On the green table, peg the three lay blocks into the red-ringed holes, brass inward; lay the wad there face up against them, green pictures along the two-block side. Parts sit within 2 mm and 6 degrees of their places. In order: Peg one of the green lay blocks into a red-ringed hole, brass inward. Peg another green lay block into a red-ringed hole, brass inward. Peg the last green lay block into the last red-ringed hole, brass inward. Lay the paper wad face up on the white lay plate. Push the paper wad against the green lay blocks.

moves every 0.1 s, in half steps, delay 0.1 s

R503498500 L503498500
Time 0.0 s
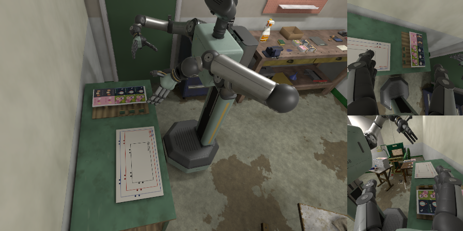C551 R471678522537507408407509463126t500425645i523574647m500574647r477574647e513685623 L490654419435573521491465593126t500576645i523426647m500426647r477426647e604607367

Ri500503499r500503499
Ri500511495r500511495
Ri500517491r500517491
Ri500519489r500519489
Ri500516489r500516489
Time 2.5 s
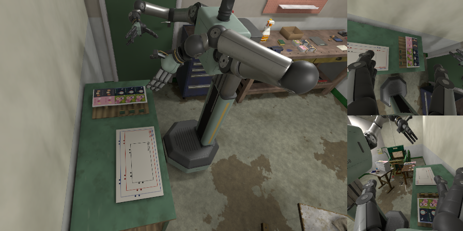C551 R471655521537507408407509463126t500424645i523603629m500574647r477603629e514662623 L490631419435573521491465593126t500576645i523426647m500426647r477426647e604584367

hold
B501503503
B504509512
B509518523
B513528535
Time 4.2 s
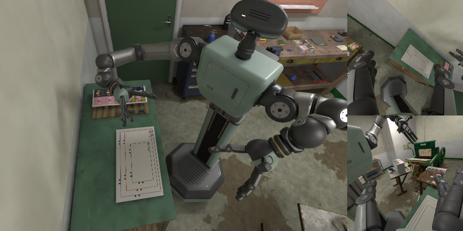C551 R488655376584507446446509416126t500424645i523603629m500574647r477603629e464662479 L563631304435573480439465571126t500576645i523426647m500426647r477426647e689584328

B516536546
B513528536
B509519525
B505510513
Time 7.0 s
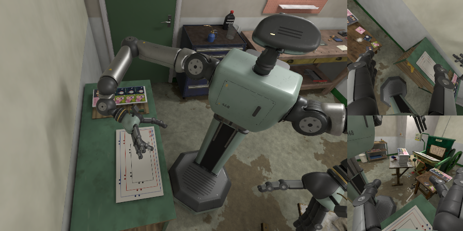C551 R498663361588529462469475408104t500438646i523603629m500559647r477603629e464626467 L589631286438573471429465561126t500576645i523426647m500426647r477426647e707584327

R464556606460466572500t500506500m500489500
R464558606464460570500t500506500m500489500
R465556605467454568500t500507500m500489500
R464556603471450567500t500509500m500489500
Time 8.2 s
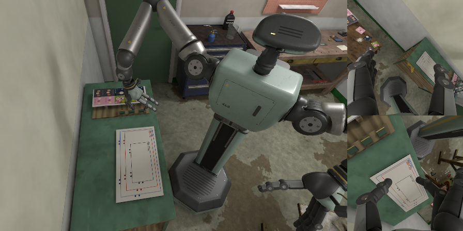C551 R471703429520598494598480494050t500463645i523603629m500531646r477603629e489581481 L589631286438573471429465561126t500576645i523426647m500426647r477426647e707584326

R480532559506458527500t500502500
R488520538505474517500t500503500m500504501
R495508518502488509500
Ri500501499r500501499
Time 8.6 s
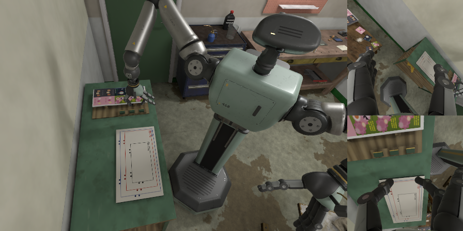C551 R466710440503600500598498520047t500466645i523602630m500530647r477602630e491579481 L589631286438573471429465561126t500576645i523426647m500426647r477426647e707583326

hold
hold
R503500500
hold
R504508507
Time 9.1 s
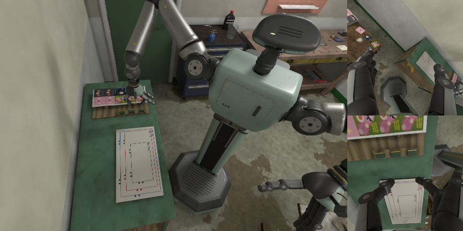C551 R466710440502600500598498521047t500467645i523601630m500531647r477601630e490580481 L589631286438573471429465561126t500576645i523426647m500426647r477426647e707583326

R508522517
R513538529
R517552539
R518562546
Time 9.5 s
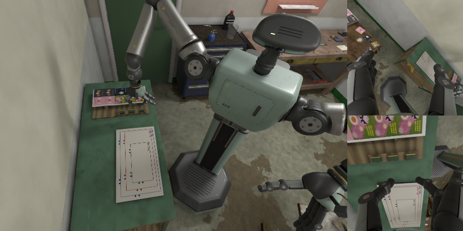C551 R469718446502600500598498521047t500467645i523601630m500531647r477601630e488583482 L589631286438573471429465561126t500576645i523426647m500426647r477426647e707583326

R519564548501500501500
R515552540
R511538527
R508520515
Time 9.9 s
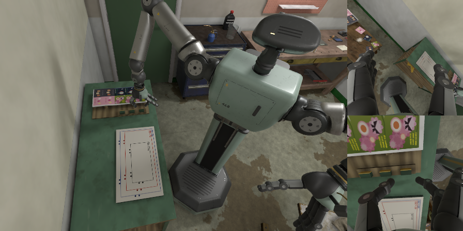C551 R471730454502600500598498521047t500467645i523601630m500531647r477601630e484589482 L588631286438573471429465561126t500576645i523426647m500426647r477426647e707583326

R505506506
hold
hold
hold
R501498501
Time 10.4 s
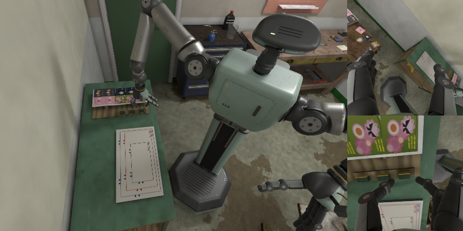C551 R472731454502600501598498521047t500467645i523601630m500531647r477601630e484589482 L589631286438573471429465561126t500576645i523426647m500426647r477426647e707583326

hold
R503498500
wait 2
R501510501t500501500m500499500
R500522500t500502500m500497500
R500528500t500508499i500499500m500489498r500499500
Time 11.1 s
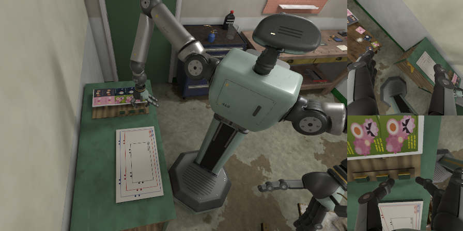C551 R472733454502600500598498521045t500467645i523601630m500530647r477601630e483591482 L589631286438573471429465561126t500576645i523426647m500426647r477426647e707583326

R500526500t500503500i500501499m500498500r500501499
R503524500t500505500i500502498m500497500r500502498
R503518500t500505500m500497501
R501510501
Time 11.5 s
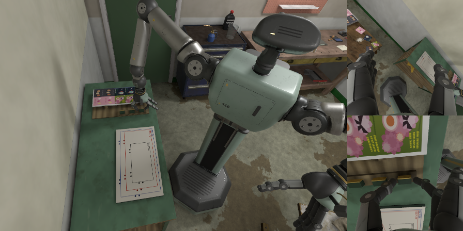C551 R472739454502600501598498521034t500473645i523599632m500525646r477599632e480596482 L588631286438573471429465561126t500576645i523426647m500426647r477426647e707583326

Rt500505500m500496500
Rt500505500m500498500
Rt500511496i500502498m500482493r500502498
Rt500523490i500499501m500464482r500499501
Rt500532484i500496503m500453470r500496503
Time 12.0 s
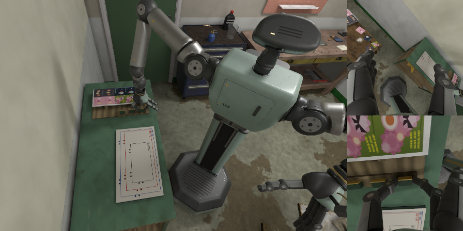C551 R472739454502600501598498521027t500477645i523599632m500522646r477599632e479596481 L589631286438573471429465561126t500576645i523426647m500426647r477426647e707583326

R501496501t500531484i500494505r500494505
R501486501t500531484i500494505m500454471r500494505
R503474500i500493505r500493505
R503458500i500496503r500496503
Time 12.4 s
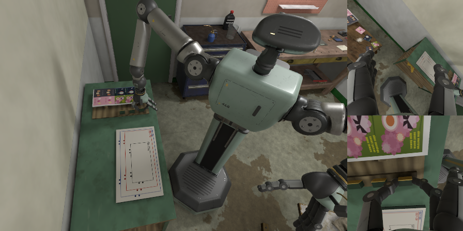C551 R472737454502600501598498521025t500478644i523593637m500521646r477593637e481594482 L588631286438573471429465561126t500576645i523426647m500426647r477426647e707583326

R500448497500504500500
R497454481500516500500
R488466460499530501500
R479480438497548500500
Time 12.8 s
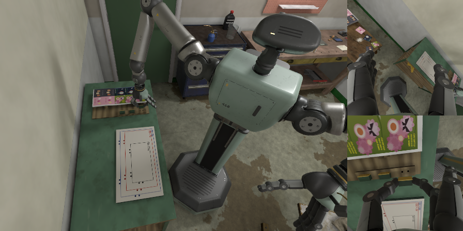C551 R471728451502600501599498513025t500478644i523589640m500521646r477590640e485588482 L589631286438573471429465561126t500576645i523426647m500426647r477426647e707583326

R473488422499562499500i500499500r500499500e477540502
R472494415500568500500e466552496
R470496414500568500500e462556491
R473498417500570500500i500496502r500495503e460560482
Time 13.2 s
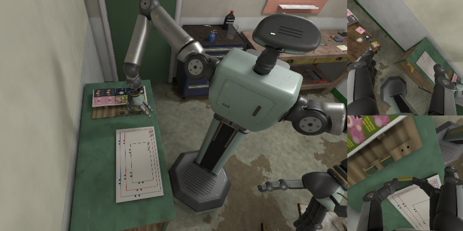C551 R465725434502600499594498467025t500478644i523588640m500521646r477588640e478598481 L588631286438573471429465561126t500576645i523426647m500426647r477426647e707583326

R476500420500570500500i500494503r500494504e460564480
R478506425500568500500i500494503r500494503
R477510427499570501500i500494503r500498501
R476514429499570501500
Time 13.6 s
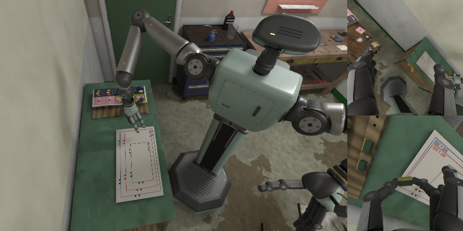C551 R459726417502600499566498425025t500478644i523582643m500521646r477582644e470613476 L589631286438573471429465561126t500576645i523426647m500426647r477426647e707584326

R476516429499568501500i500496502r500498501
R479522432500556500500
R482528438500542500500
R485528451500524500500
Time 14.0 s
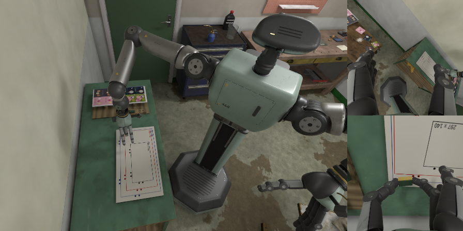C551 R454731401501600498526498403025t500478644i523578645m500521646r477581644e463630467 L589631286438573471429465561126t500576645i523426647m500426647r477426647e707584327

R490522468
R497512484
hold
R501498501499500501500
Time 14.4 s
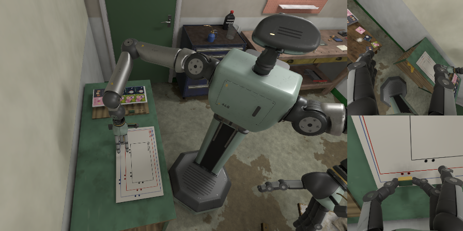C551 R452735395501600499519498402025t500478644i523578645m500521646r477580644e462635463 L588631286438573471429465561126t500576645i523426647m500426647r477426647e707584327

hold
hold
R506508500503502500500
R508516500504504502500
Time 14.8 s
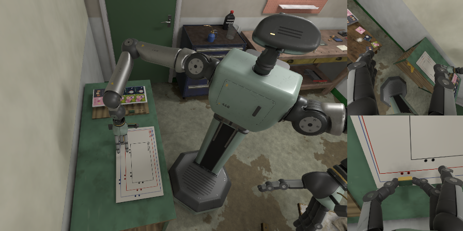C551 R452735395500600498519498402025t500478644i523578645m500521646r477580644e462636463 L589631286438573471429465561126t500576645i523426647m500426647r477426647e707584327

R507516499
R504512502
R503510503500500500500
R501512501
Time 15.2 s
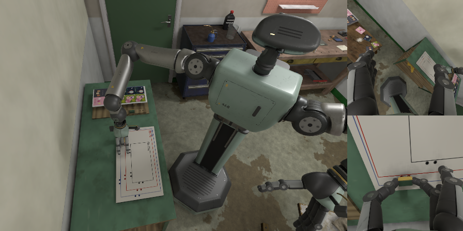C551 R453739395500600500517500401025t500478644i523578645m500521646r477580644e462638462 L589631286438573471429465561126t500576645i523426647m500426647r477426647e707584327

R501514501
R501518501
hold
hold
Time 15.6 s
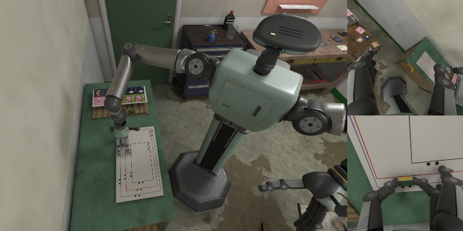C551 R453741395500600500517500401025t500479644i523578645m500521646r477580644e462639461 L589631286438573471429465561126t500576645i523426647m500426647r477426647e707584326

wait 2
R503502503t500516494m500473489
R503500503t500501500m500499500
R501500501t500499500m500500501
Rm500501500
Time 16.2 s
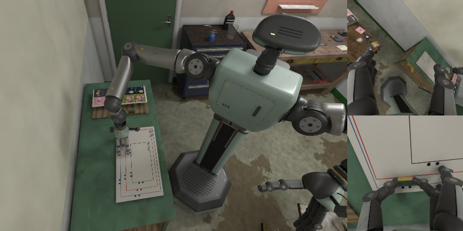C551 R453741395500600500517500401028t500477644i523578645m500522646r477580644e462639461 L589631286438573471429465561126t500576645i523426647m500426647r477426647e707584327

Rt500500499
Rt500499500
Rt500498500m500502500
Rt500497500
hold
R503496503t500499500m500503500
R503480503t500496500i500509495m500508500r500508495
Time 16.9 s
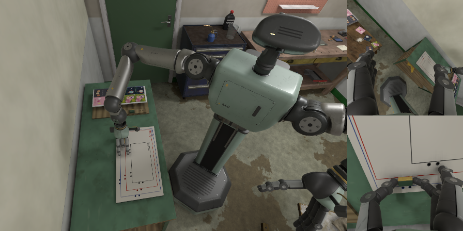C551 R453741395500600500517500401034t500473644i523578645m500525646r477580644e462639461 L589631286438573471429465561126t500576645i523426647m500426647r477426647e707584327

R503460503500498500500t500495501i500514492r500513492
R502444514500488500500t500495501i500516490m500504501r500516489
R504438531500474500500i500513491r500513491
R507450558500454500500i500510493r500510493
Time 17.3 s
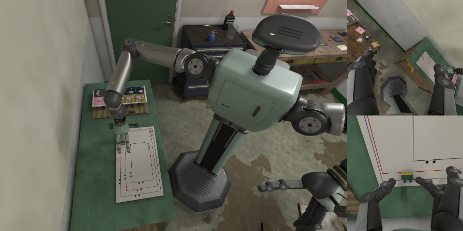C551 R453730398500600500527500404045t500469645i523594636m500531647r477596635e463631466 L588631285438573471429465561126t500576645i523426647m500426647r477426647e707584327

R509468578501438499500i500507495r500506495
R509480587500430497500t500499500i500505496r500503497
R509486587499428499500r500502498e538418541
R509492587500426500500
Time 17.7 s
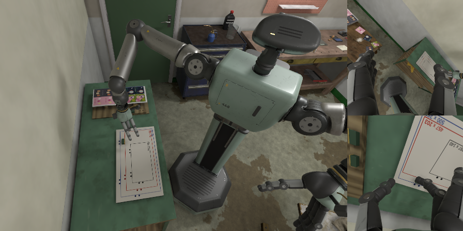C551 R454725416501600500570500429046t500468645i523601630m500531647r477602630e470612476 L589631286438573471429465561126t500576645i523426647m500426647r477426647e707584326

R510498588500426500500i500501499
R508506590499428499500
R507510588499428499500
R510514588500428500500
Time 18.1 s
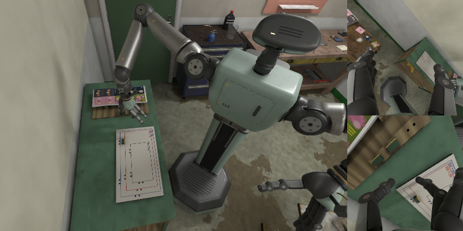C551 R456727436501600500597498476046t500468645i523602629m500531647r477602629e478598480 L589631286438573471429465561126t500576645i523426647m500426647r477426647e707583326

R509516584500432500500
R508512568500444500500
R506508548500458500500
R503504527500478500500
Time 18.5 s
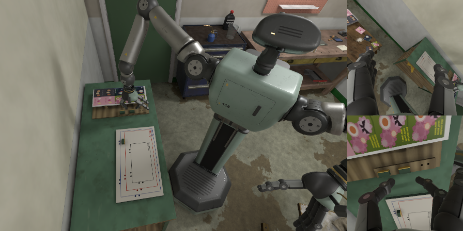C551 R457729449502600500599498515046t500468645i523602629m500531647r477603629e480593481 L589631286438573471429465561126t500576645i523426647m500426647r477426647e707583326

hold
hold
hold
R501512499t500501500m500497499
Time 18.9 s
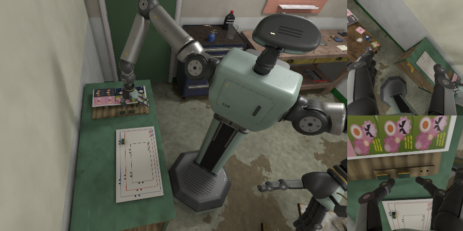C551 R457730451502600500598498521046t500468645i523602629m500531647r477603629e481592481 L588631286438573471429465561126t500576645i523426647m500426647r477426647e707583326

R500526497t500505499i500498502m500491498r500498502
R500532497t500501500i500501500m500498500r500500501
R500530500t500507499i500498502m500491498r500498502
R501526501t500500501i500500499m500500501r500500499
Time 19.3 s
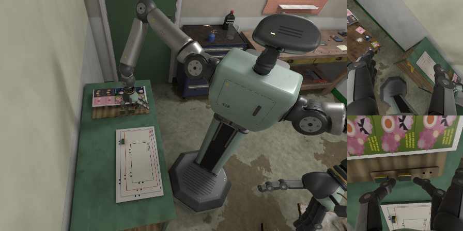C551 R457736451502600500598498521037t500471644i523602630m500525646r477602630e478597480 L588631286438573471429465561126t500576645i523426647m500426647r477426647e707583326

R501520501t500503501m500497501
R503510500t500504500m500498501
Rt500505500m500496500
Rt500505500m500495500
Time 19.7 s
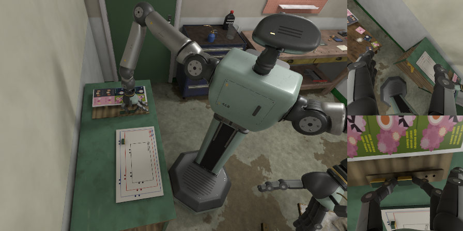C551 R457739451502600500598498521031t500474645i523598633m500522647r477598633e476600480 L588631286438573471429465561126t500576645i523426647m500426647r477426647e707583326

Rt500504499m500494498
Rt500516494i500502498m500475490r500502498
Rt500528487i500499501m500460477r500499501
R501496501t500533483i500496503m500454470r500496503
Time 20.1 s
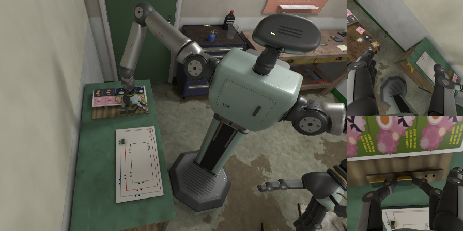C551 R457739451502600500598498521026t500477644i523597634m500520646r477597634e476600479 L588631286438573471429465561126t500576645i523426647m500426647r477426647e707583326

R501486501t500532484i500495504m500455471r500495504
R501474501t500532484i500495504m500454470r500495504
R503458500i500495504r500495504
R504450496500502500500e525470510
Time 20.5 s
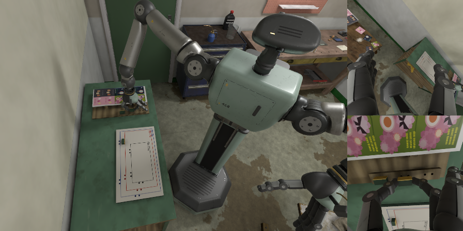C551 R457734451502600500598498521025t500478644i523591638m500520646r477591638e478596480 L588631286438573471429465561126t500576645i523426647m500426647r477426647e707583326

R504454480500510500500
R502466460500518500500
R503482435500528500500
R504492407500540500500
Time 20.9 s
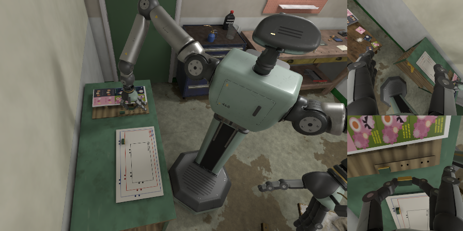C551 R457727442502600500600498508025t500478644i523587641m500520646r477588641e480594481 L589631286438573471429465561126t500576645i523426647m500426647r477426647e707584326

R505494390500548500500
R506494381500550500500
R506494379499552499500
R507496377499556499500
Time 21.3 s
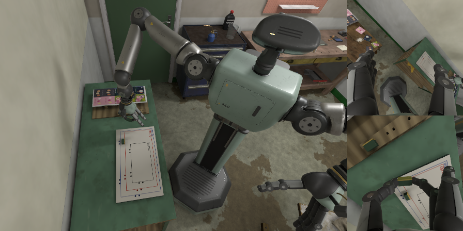C551 R458726417502600499596498471025t500478644i523587641m500520646r477587641e470610476 L588631286438573471429465561126t500576645i523426647m500426647r477426647e707584326

R507498377500556500500
R506500381500554500500
R505500404500546500500
R506502427500536500500e480572440
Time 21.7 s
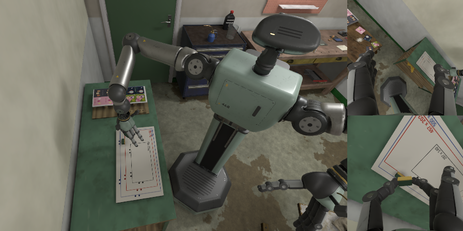C551 R459726392502600499577498437025t500478644i523587641m500520646r477587641e462635463 L588631285438573471429465561126t500576645i523426647m500426647r477426647e707584327

R506504441500530500500e483536445
R504504439500530500500e480518437
R505504422500538500500e478512420
R505506404500546500500e479512403
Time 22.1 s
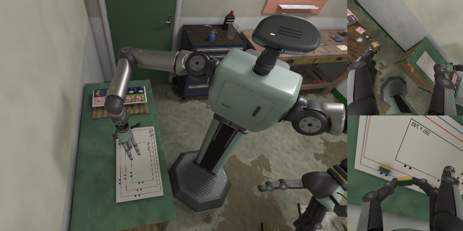C551 R460727377502600498559498419025t500478644i523587641m500520646r477587641e458641448 L589631286438573470429465561126t500576645i523426647m500426647r477426647e707584327

R505510393500550500500e484514390
R505512387500554500500e489502383
R506516400499544501500e495494396
R505520420499530501500e500488414
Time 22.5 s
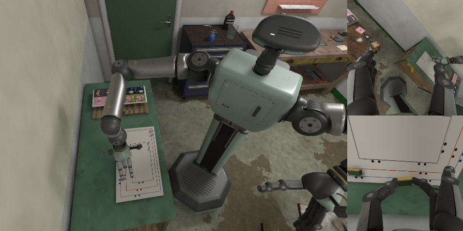C551 R460730353501600499526498404025t500478644i523587641m500520646r477587641e455642425 L588631285438573471429465561126t500576645i523426647m500426647r477426647e707584327

R504524445499516501500e503490435
R502522463499506501500e504492453
R502516482e503494470
Re502502490
